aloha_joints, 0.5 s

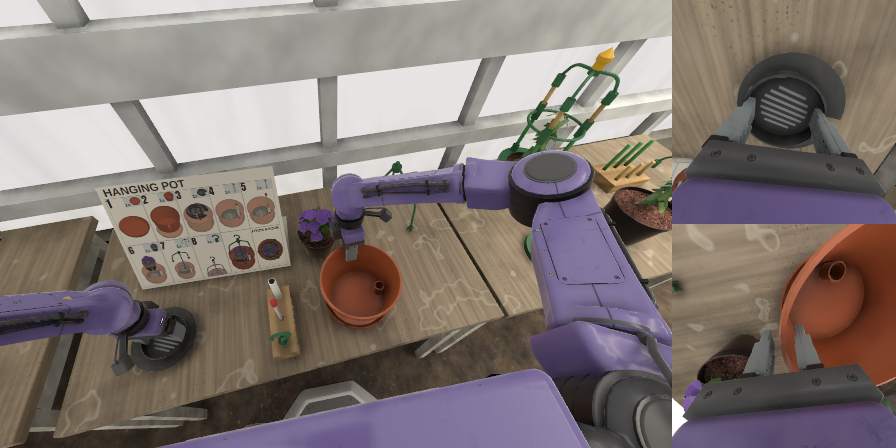R joints 93 28 63 90 -59 -80 -14, 488 -112 99, -11 -1 -99, -99 -9 11, 30. L joints 131 55 1 119 -84 -39 51, 361 368 48, 0 0 -100, 11 99 0, 77. Torso joints 755. Base. Head -10 54. Camera 123 -12 742, 58 -10 -81, -17 -99 0
[2.283, 0.964, 0.018, 2.078, -1.465, -0.673, 0.898, 0.82, 1.620, 0.493, 1.098, 1.579, -1.034, -1.397, -0.237, 0.32, 0.755, 0.000, 0.000, 0.000, -0.173, 0.942]

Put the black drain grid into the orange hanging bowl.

[2.427, 0.899, 0.067, 2.216, -1.353, -0.792, 0.750, 0.87, 1.722, 0.574, 1.137, 1.560, -0.915, -1.529, -0.180, 0.32, 0.757, 0.000, 0.000, 0.000, -0.172, 0.941]
